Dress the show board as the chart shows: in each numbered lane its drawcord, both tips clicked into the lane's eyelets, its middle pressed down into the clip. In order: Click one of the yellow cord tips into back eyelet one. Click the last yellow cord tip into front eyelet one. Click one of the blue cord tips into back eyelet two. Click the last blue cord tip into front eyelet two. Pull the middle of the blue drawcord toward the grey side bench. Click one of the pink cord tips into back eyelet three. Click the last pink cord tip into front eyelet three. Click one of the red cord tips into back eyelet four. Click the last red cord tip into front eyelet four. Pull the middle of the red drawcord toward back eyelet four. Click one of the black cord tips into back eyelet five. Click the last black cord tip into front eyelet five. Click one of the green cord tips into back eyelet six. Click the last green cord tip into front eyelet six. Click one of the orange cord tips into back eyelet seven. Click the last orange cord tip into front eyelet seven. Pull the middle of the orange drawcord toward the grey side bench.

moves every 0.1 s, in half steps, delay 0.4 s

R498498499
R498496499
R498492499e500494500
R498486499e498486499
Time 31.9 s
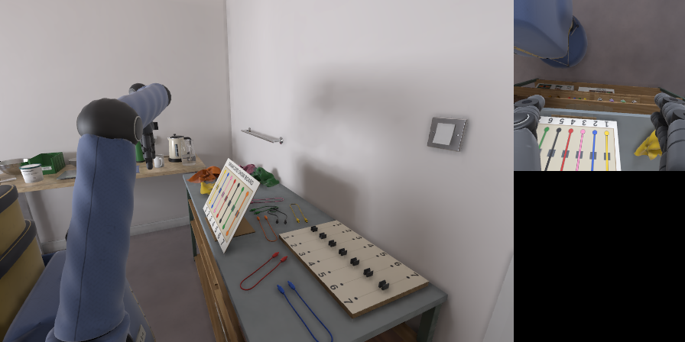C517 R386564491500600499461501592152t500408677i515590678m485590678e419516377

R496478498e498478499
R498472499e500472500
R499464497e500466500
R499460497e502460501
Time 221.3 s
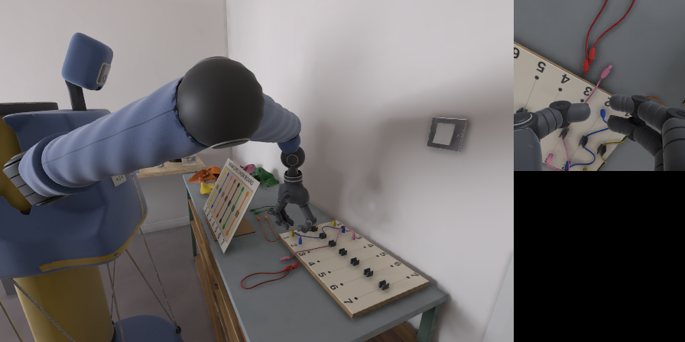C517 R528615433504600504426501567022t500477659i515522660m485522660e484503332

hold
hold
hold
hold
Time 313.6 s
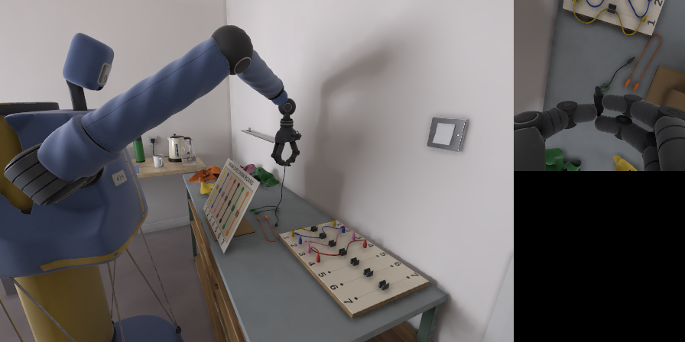C517 R532579520500600500417500444001t500485658i515513660m485505659e479471423

hold
hold
hold
R496482509501492496500
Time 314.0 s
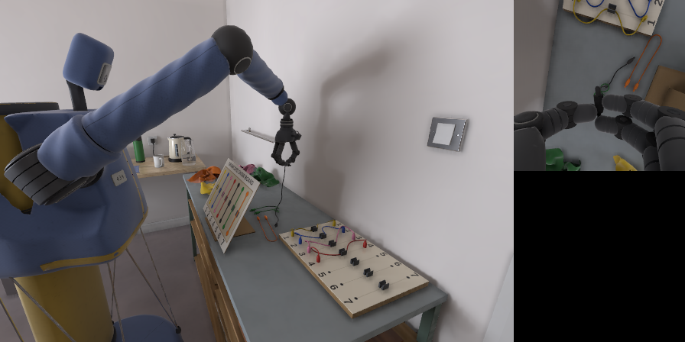C517 R532579520500600500417500444001t500485658i515513660m485505659e479471423

R491464519502484492500
R487444528503474488500e472464514
R488434534503470486500e466458512
R489428537505466487500e465458508
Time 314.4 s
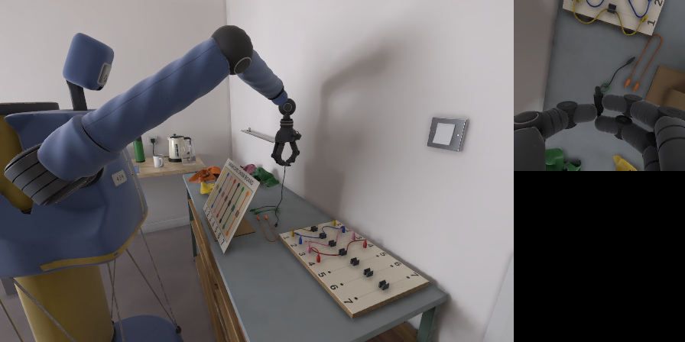C517 R532579520500600500417500444001t500485658i515513660m485505659e479471423

R490428535505466487500
R491428531505466489500
R489426528505464489500
R490424526505464489500
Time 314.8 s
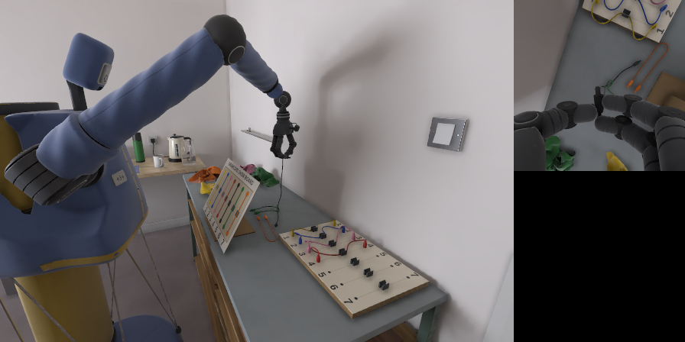C517 R531570525507600503428507431001t500485658i515513660m485505659e474464424

R490422524505466489500
R491422520502466490500
R491422519502466490500
R492424517500466490500
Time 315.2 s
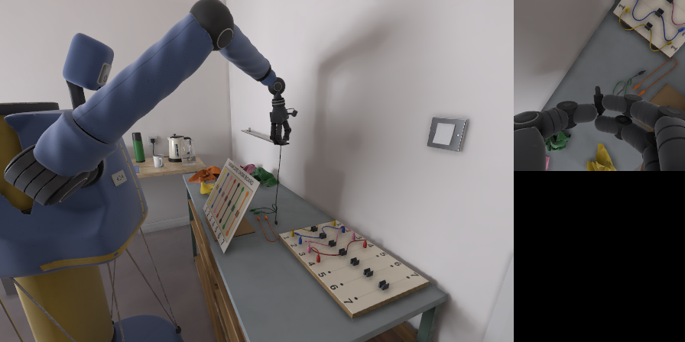C517 R529555532514599509449515415001t500485658i515513660m485505659e466455424

R491428512500468492500
R493440511499474494500
R496458507501482496500
R497478503501490496500
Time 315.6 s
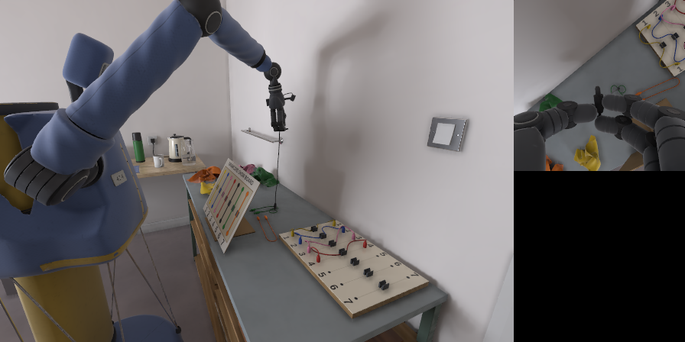C517 R528539536518597515473519406001t500485658i515513660m485505659e459447423

hold
R498498501500500500500
hold
hold
